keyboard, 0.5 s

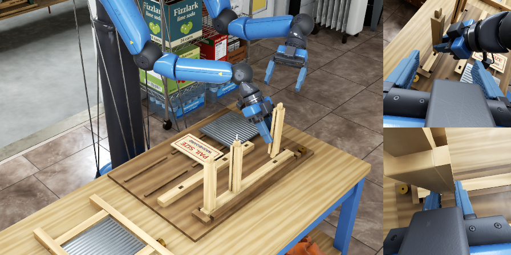R 248 928 1308, 43 78 -45, -71 -2 -70, 28. L 286 794 1420, -36 60 -71, -90 -1 44, 94. Base. Camera 1055, -1 56 83, 100 1 0

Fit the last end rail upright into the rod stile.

R> d6 f6 e1 l1 x9
